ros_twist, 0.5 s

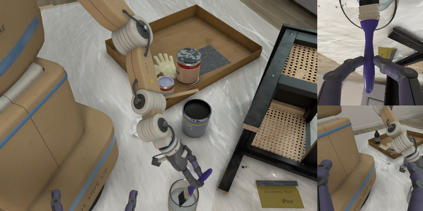R 406 -103 438, -48 85 -20, 88 45 -18, 126, tips 0 -74 146, 0 74 147. L 573 143 191, 64 2 -77, -30 93 -22, 11, tips 0 13 146, 0 -15 146. Camera 597 -248 942, -25 61 -75, 92 39 0

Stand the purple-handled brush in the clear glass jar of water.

right_twist: {linear: {x: 0.000, y: 0.000, z: 0.000}, angular: {x: 0.00, y: 0.00, z: 0.00}}
right_gripper: {position: 0.126}
right_thumb: {thumb_x: 0.000, thumb_y: 0.000, thumb_z: 0.000}
right_index: {index_x: 0.000, index_y: 0.000, index_z: 0.000}
left_twist: {linear: {x: -0.011, y: -0.010, z: -0.084}, angular: {x: 0.00, y: 0.00, z: 0.00}}
left_gripper: {position: 0.000}
left_thumb: {thumb_x: 0.000, thumb_y: 0.000, thumb_z: 0.000}
left_index: {index_x: 0.000, index_y: 0.000, index_z: 0.000}
